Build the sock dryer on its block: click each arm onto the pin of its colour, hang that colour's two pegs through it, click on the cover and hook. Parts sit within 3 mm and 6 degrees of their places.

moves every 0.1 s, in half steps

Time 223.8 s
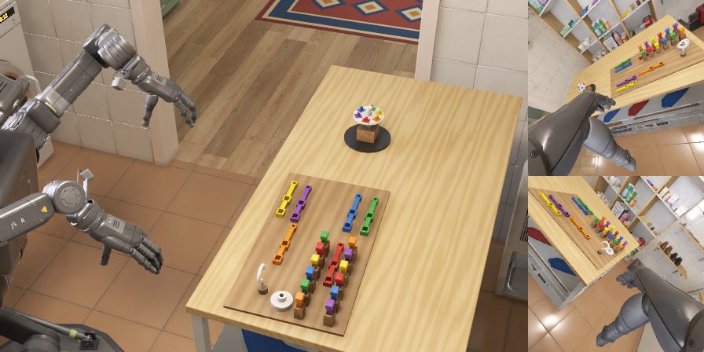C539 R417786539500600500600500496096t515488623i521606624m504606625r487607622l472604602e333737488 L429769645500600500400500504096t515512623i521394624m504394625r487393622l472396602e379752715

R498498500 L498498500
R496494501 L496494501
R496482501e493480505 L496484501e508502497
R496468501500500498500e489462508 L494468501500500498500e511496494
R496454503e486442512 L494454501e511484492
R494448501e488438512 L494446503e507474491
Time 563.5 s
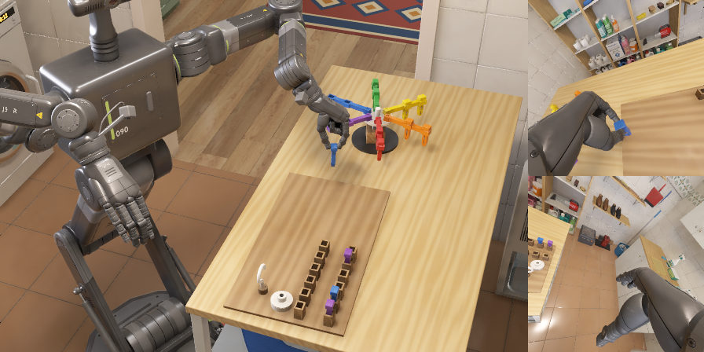C539 R426739521500600500568500427096t515488623i521606624m504606625r487607622l472604602e331684551 L534789645499599483400499500004t515465624i516438625m507455562r490459557l478459551e503741734

L529484641502442500500
L529484641502440500500e429524558
L529484641502440502500e433528548
L527482639502440502500
L529482639504442501500
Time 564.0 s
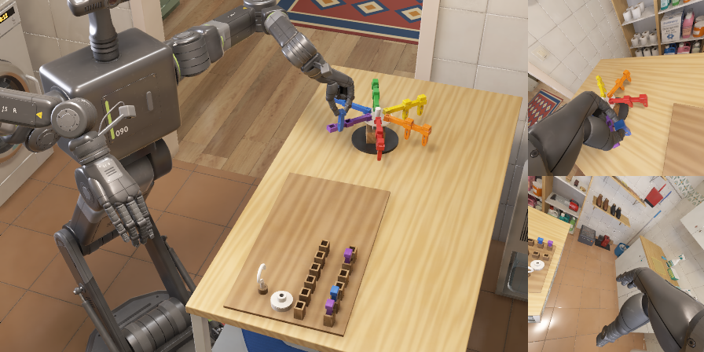C539 R426739521500600500568500427096t515488623i521606624m504606625r487607622l472604602e331683551 L541785682507599486414499450004t515465624i516438625m507455562r490457556l478458551e486746748

L528484635504446499500
L527484627502452500500
L525486613502460500500e461512519
L521488600502466500500e471512511
L518496582502474500500
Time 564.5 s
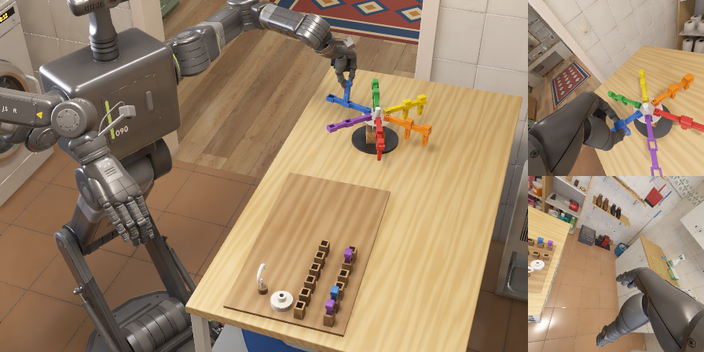C539 R426739521500600500568500427096t515488623i521606624m504606625r487607622l472604602e331683551 L548782711511599490438499422004t515465624i516438625m507455562r490457556l478458551e475749754

L515504566502480500500
L511516543502488500500
L506522521
L503518504
hold
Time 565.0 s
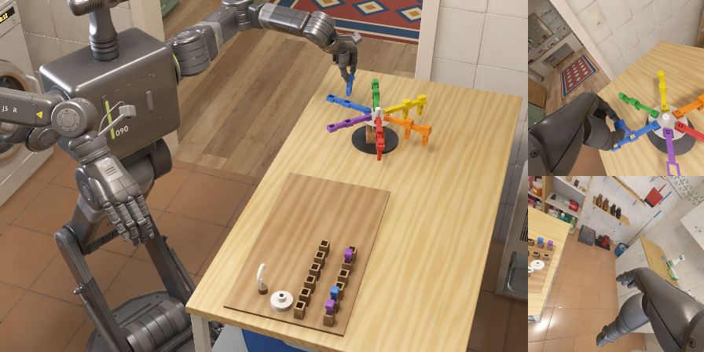C539 R426739521500600500568500427096t515488623i521606624m504606625r487607622l472604602e331683551 L550786722512599492446500416004t515465624i516438625m507455562r490457556l478458551e471750755

hold
hold
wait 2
L499498494
L499498492
L501498492
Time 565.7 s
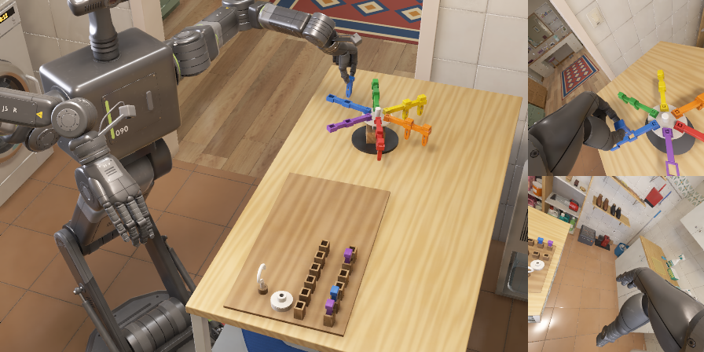C539 R426739521500600500568500427096t515488623i521606624m504606625r487607622l472604602e331683551 L550786721512599492446500416004t515465624i516438625m507455562r490457556l478458551e471750755

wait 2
L499498496
hold
L498498498500498500500
L496500501500498498500
L494506501497496496500
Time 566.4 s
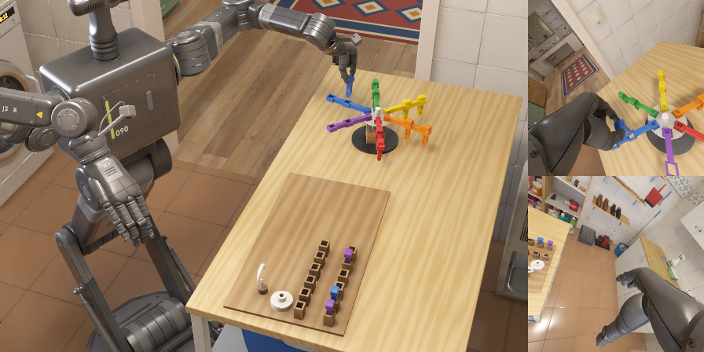C539 R426739521500600500568500427096t515488623i521606624m504606625r487607622l472604602e331683551 L550786721512599492446500416004t515465624i516438625m507455562r490457556l478458551e471750755

L494514501
L494518501497498496500
L498520498
L500522498
L499528496
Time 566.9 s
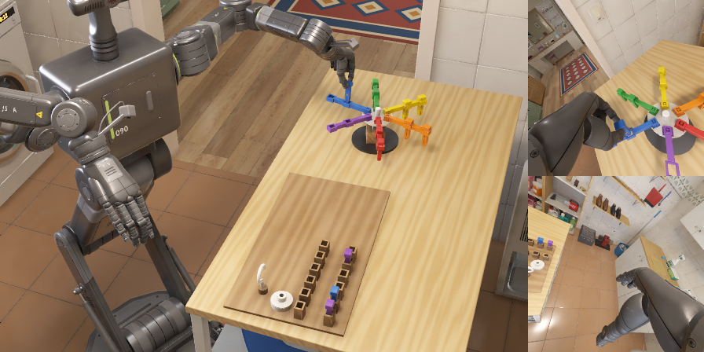C539 R426739521500600500568500427096t515488623i521606624m504606625r487607622l472604602e331683551 L549792722515598490447500415004t515465624i516438625m507455562r490457556l478458551e469750756

L500536498e500506498
L500544498e500508498
L500544498
L497542496
L497534496
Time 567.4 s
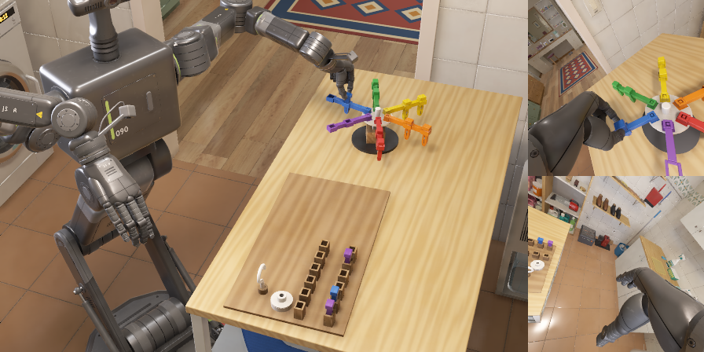C539 R426739521500600500568500427096t515488623i521606624m504606625r487607622l472604602e331683551 L549802722515598490447500415004t515465624i516438625m507455562r490457556l478458551e468751756

L499524496
L501512496
L501504496
hold
hold
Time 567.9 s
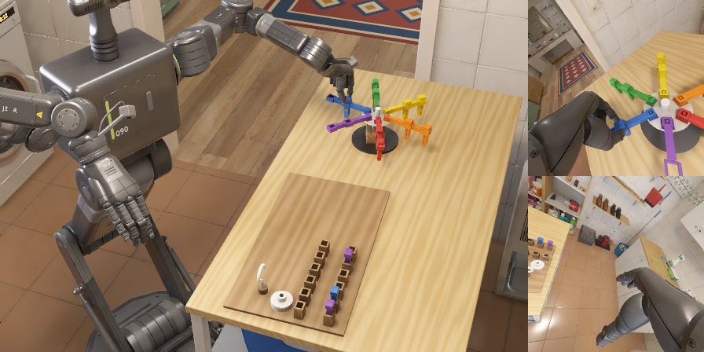C539 R426739521500600500568500427096t515488623i521606624m504606625r487607622l472604602e331683551 L549804722515598491447500415004t515465624i516438625m507455562r490457556l478458551e469751756

Lt501491497i501509497
L500494498t500497499i500503499
L500492498t500501500i500499500
L499486496t500501500i500499500
L501474494t500502500i500498500
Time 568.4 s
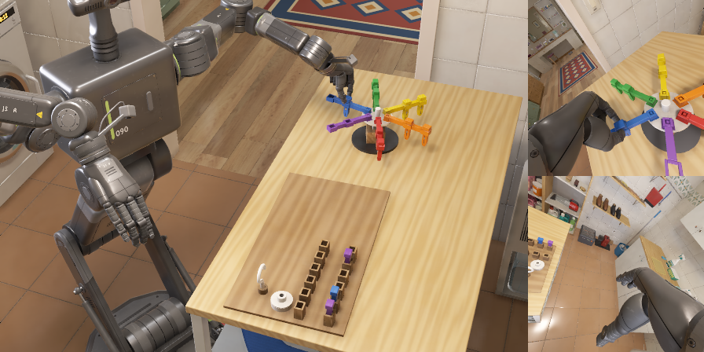C539 R426739521500600500568500427096t515488623i521606624m504606625r487607622l472604602e331683551 L549803722515598490447500415006t515467624i515436625m507455562r490457556l478458551e469751756

L502458488t500502500i500498500
L504456461500506500500t500507500i500495500m500500502r500501501l500501501
L506464426500512500500t500508500i500495500m500501506r500500503l500501504e544498483
L508482391500518498500i500497500m500501508r500501504l500501503
L511496369500522498500m500501507r500502507l501501506
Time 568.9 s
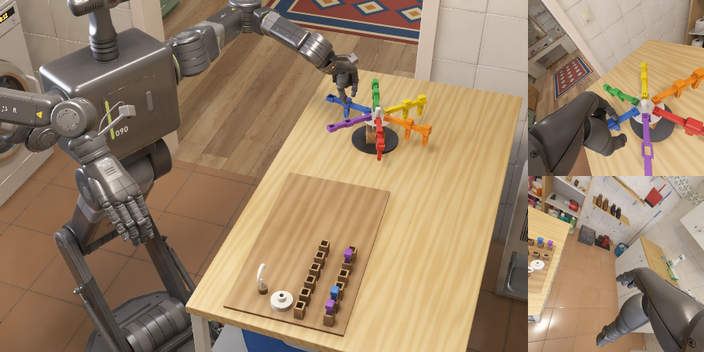C539 R426739521500600500568500427096t515488623i521606624m504606625r487607622l472604602e331683551 L550796707515598489441500419017t515475624i515431625m507456569r490458560l478460554e476750754

L511504356497526496500m499500506l501501504
L509506348497528496500m499500502r500501505l501501504
L507506347497530496500m500500502r500500502
L505506345496532499500m500500502r500500502
L503506347496534499500r500500501l500500501
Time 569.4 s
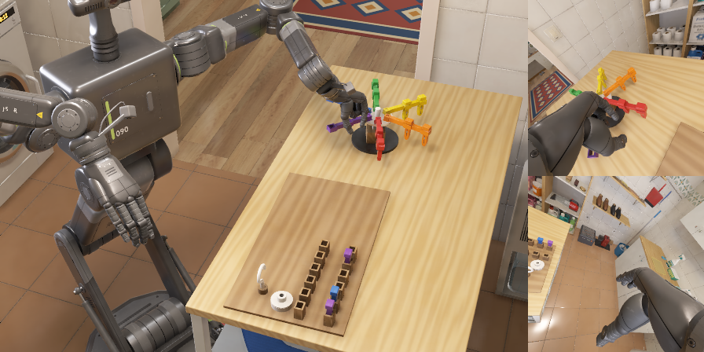C539 R426739521500600500568500427096t515488623i521606624m504606625r487607622l472604602e331683551 L552798672514598484423500436017t515476624i515431625m506457574r490460566l479461559e498743739

L502506350496536499500
L499506348495536497500
L497506346495538497500e565474400
L493506347495538497500e558474399
L489504350493538497500e550478397
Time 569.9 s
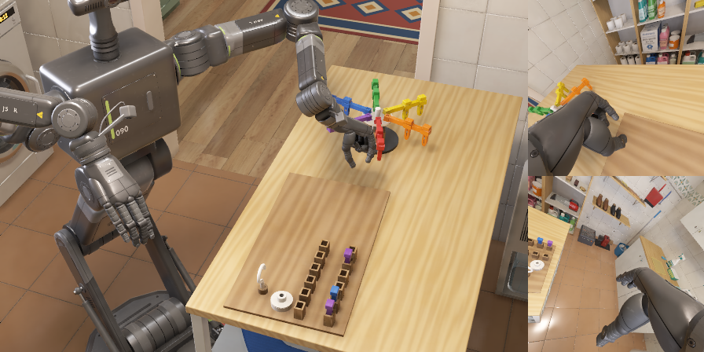C539 R426739521500600500568500427096t515488623i521606624m504606625r487607622l472604602e331683551 L551800636510597477408500461017t515476624i515431625m506457574r490460566l479461560e514737717

L485506350494538499500e542484396
L481504349494538499500
L477506350496538499500
L473506350494536499500
L469506351494536499500e514498388
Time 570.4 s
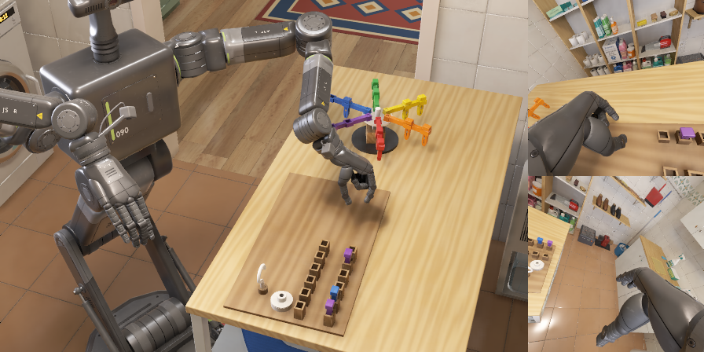C539 R426740521500600500568500427096t515488623i521606624m504606625r487607622l472604602e331684551 L546802601502596471400499490017t515476624i515431625m506457574r490460566l479461560e522735691

L468506353494534499500e508502389
Re500498500 L464506354494534499500e500502389
L460506359494532499500e494510390
L459508361496530499500e486512391
L460502369496526501500e479510398
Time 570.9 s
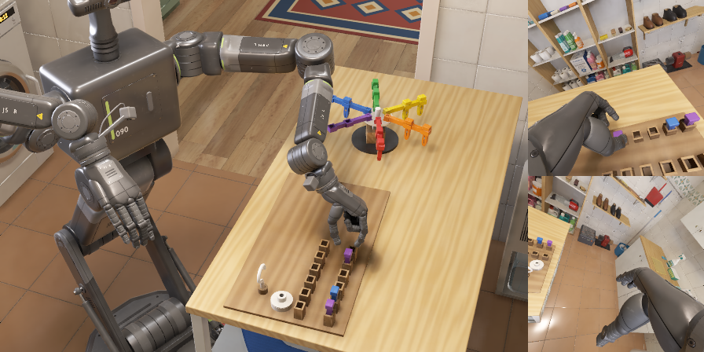C539 R426740520500600500568500427096t515488623i521606624m504606625r487607622l472604602e331683551 L536804566494595468401500517017t515476624i515431625m506457574r490460566l479461560e522736665

L462504381496524501500e476514403
L467504396496520501500e474516415
L472510415496516499500e474516431
L477514435496510499500
L485522460498506500500
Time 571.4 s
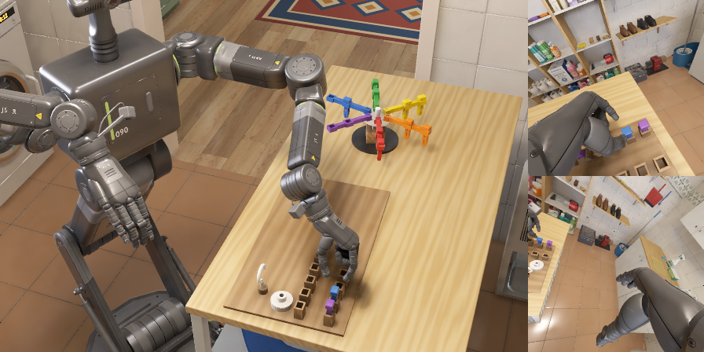C539 R426739520500600500568500427096t515488623i521606624m504606625r487607622l472604602e331683552 L529806544490594467405500530017t515476624i515431625m506457574r490460566l479461560e516739645

L493530481
L499520496
L500508500
hold
hold
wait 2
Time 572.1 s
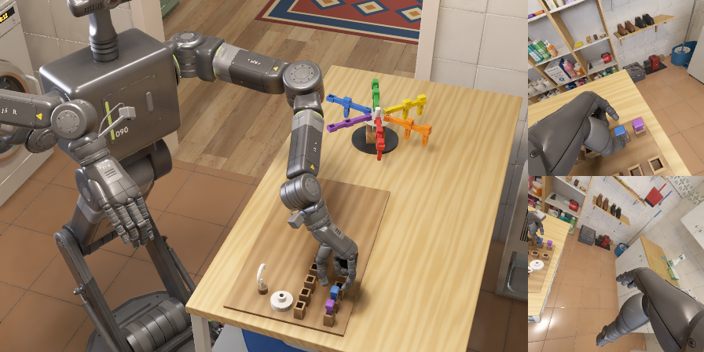C539 R426740520500600500568500427096t515488623i521606624m504606625r487607622l472604602e331683552 L528810542489594468405500531017t515476624i515431625m506457574r490460566l479461560e514742642

hold
L499498508
hold
hold
L501496504
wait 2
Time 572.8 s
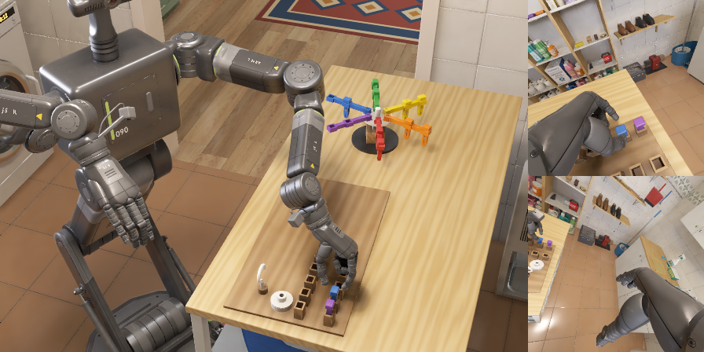C539 R426740520500600500568500427096t515488623i521606624m504606625r487607622l472604602e331683551 L528810543489594468405500531017t515476624i515431625m506457574r490460566l479461560e515742643

L500512502500502498500t500498500i500502500
L500524502502502498500t500495500i500504500
L500528502
L500518502502500500500t500496500i500504500
Lt500496500i500504500
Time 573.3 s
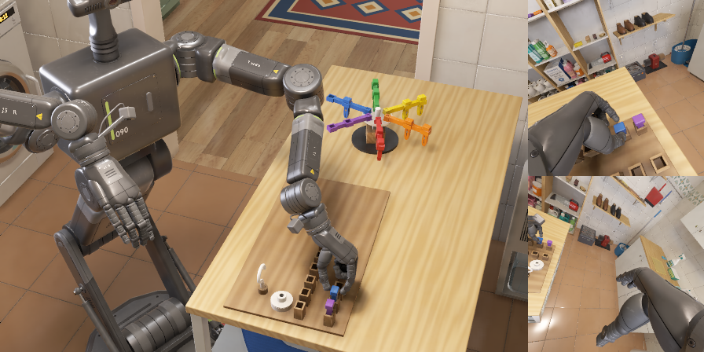C539 R426740520500600500568500427096t515488623i521606624m504606625r487607622l472604602e331683551 L529814543490594469405500532010t515471624i516435625m506457574r490460566l479461560e514745642

L500500502i500504500
Lt500497500i500504500
L498492502t500496500i500504500
L498476502t500501500i500501500
L501456504t500496499i500505499m500500499r500500499l500500499e505472505
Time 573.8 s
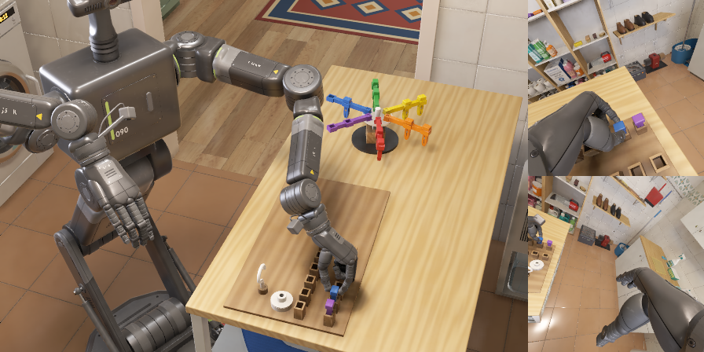C539 R426740520500600500568500427096t515488623i521606624m504606625r487607622l472604602e331683552 L528814543490595469405500532006t515468625i515438626m506457574r490460566l479461560e514744642

Re500502500 L501430508t501491497i502509497m500500497r500500497l501500497e506458511
L503418520t501487496i502512496e512450522
L513414553m500500497r500500497l501499497
L526436597t501487496i501512496m500500497r500500497l501500497
L534460630m500500497r500500497l500500498
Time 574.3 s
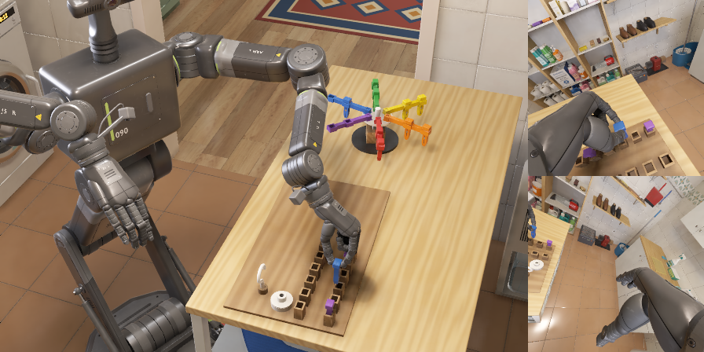C539 R426740520500600500568500427096t515488623i521606624m504606625r487607622l472604602e331684552 L531797551490595469405500532004t515467624i516440625m506456570r490460562l479460556e518734652

L537474648m500500497r500500497l500500498e531484641
L535484652m500500497r500500497l500500498e518486649
L533486653e507492653
L529488653m500500497r500499498l500499498e495506653
L527482652e481504655
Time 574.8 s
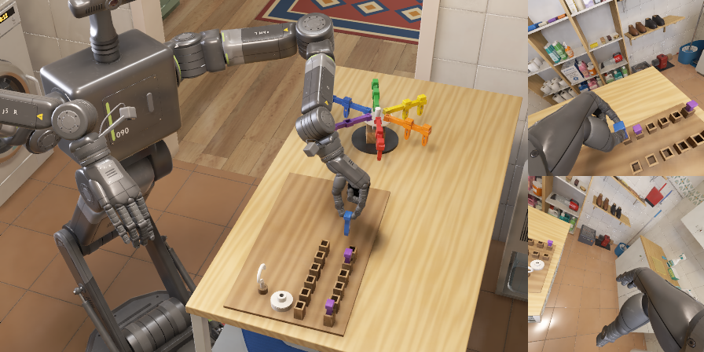C539 R426740521500600500568501427096t515488623i521606624m504606625r487607622l472604602e331683552 L538793583490594469405500531004t515467624i516440625m506456567r490460558l479461553e523732687

L523486654500496500500m500500497r500499498
L519488653502490502500
L515486652502478502500m500499498r499499499l500499499
L511484652502468502500
L507486651500458500500
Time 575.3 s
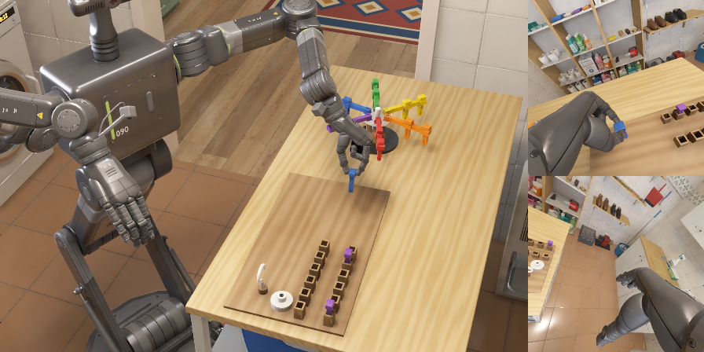C539 R426739521500600500568500427096t515488623i521606624m504606625r487607622l472604602e331683551 L544790622493594468402500520004t515467624i516440625m506455563r490458556l478459551e512737721

L505486651500454500500r500498499
L503486652500450500500
L499486652502448502500e411542588
L495486653502446502500e407544578
L492488649500446502500e406544566
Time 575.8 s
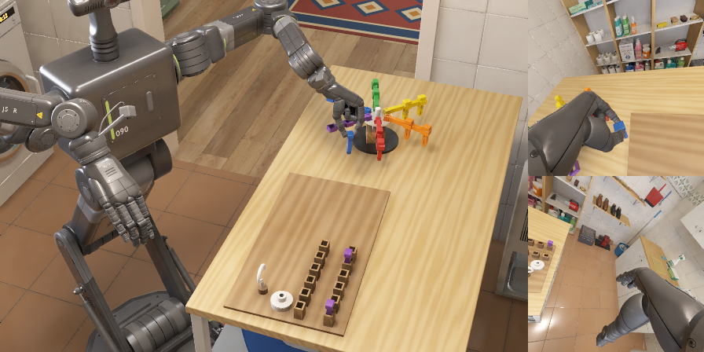C539 R426739521500600500568500427096t515488623i521606624m504606625r487607622l472604602e331683551 L545787658506594467402499481004t515467624i516440625m506455563r490457556l478459551e492746744

L491486652500444502500e404542556
L488486650502444502500
L486486650502444500500
L486488648502446500500
L485486644500450500500e411526525
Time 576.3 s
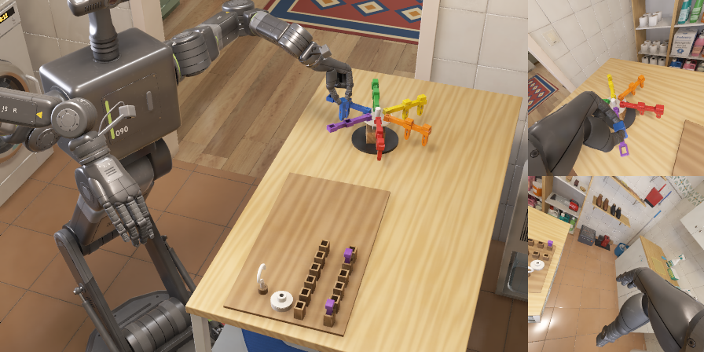C539 R426739521500600500568500427096t515488623i521606624m504606625r487607622l472604602e331683551 L543784690518594472417499444004t515467624i516440625m506455563r490457556l478459551e469754756

L484488638500454502500e420524517
L484488626500462502500e427520512
L486492610502468502500e437510510
L489498591502476500500e444508507
L490508573502480500500e456508503
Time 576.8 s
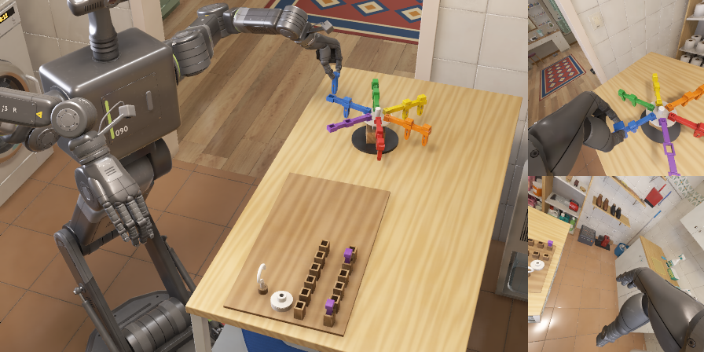C539 R426739521500600500568500427096t515488623i521606624m504606625r487607622l472604602e331683551 L539782723525594479441498419004t515467624i516440625m506455563r490457556l478459551e452758759

L493518546
L498524525502494500500
L499518508
hold
hold
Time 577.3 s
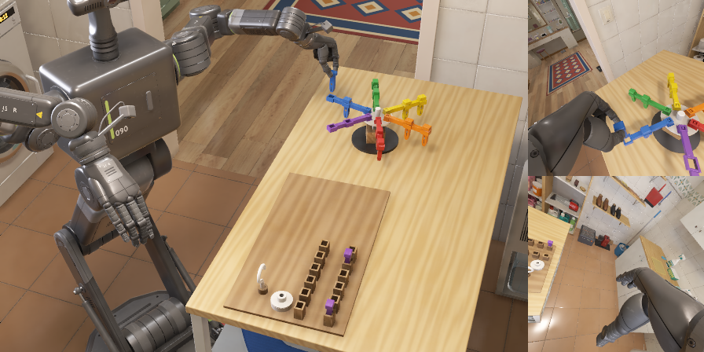C539 R426739521500600500568500427096t515488623i521606624m504606625r487607622l472604602e331683551 L539786730527594481445498416004t515467624i516440625m506455563r490457556l478459551e447760759

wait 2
L501498496
L501498492
hold
L501498492
hold
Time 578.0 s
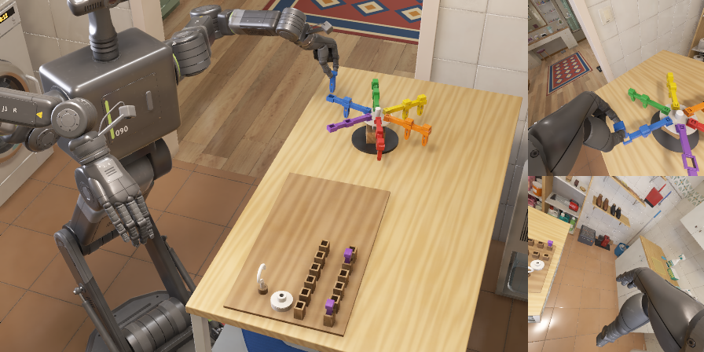C539 R426739521500600500568500427096t515488623i521606624m504606625r487607622l472604602e331683551 L539786729527595481445499416004t515467624i516440625m506455563r490457556l478459551e447760759

hold
L500498498
hold
Le497478505
Le492452511
Le496436511
Le495434509
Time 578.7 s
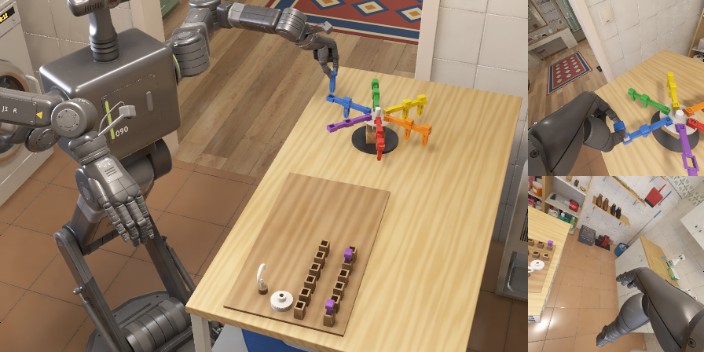C539 R426739521500600500568500427096t515488623i521606624m504606625r487607622l472604602e331683551 L538786729527595481445499416004t515467624i516440625m506455563r490457556l478459551e447753761

Le497434507
Le498434502
hold
hold
hold
L500500498
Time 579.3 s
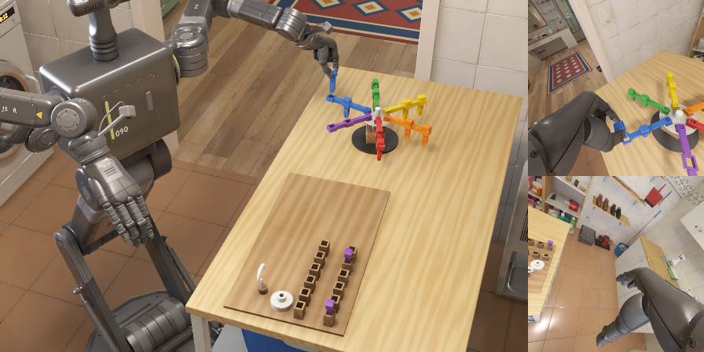C539 R426739521500600500568500427096t515488623i521606624m504606625r487607622l472604602e331683551 L539786729527595481445499416004t515467624i516440625m506455563r490457556l478459551e446741761

L500506498502496500500
L499514496504494499500
L499518494
L499520496502498502500
L500524498
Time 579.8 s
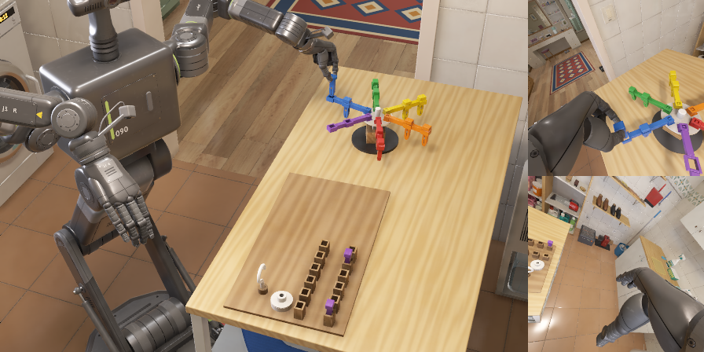C539 R426739521500600500568500427096t515488623i521606624m504606625r487607622l472604602e331683551 L538790729527595483448500415004t515467624i516440625m506455563r490457556l478459551e448741761

L500532498
L500540498
L500546498
L499546496
L499540496
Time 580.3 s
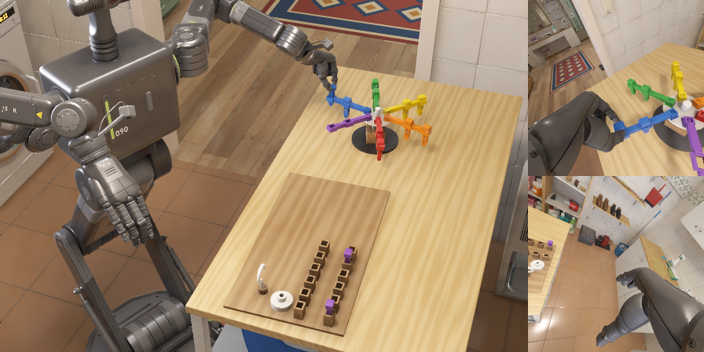C539 R426739521500600500568500427096t515488623i521606624m504606625r487607622l472604602e331683551 L538799729527595484448500415004t515467624i516440625m506455563r490457556l478459551e449742761

L499530496
L500518498
L500508498
hold
hold
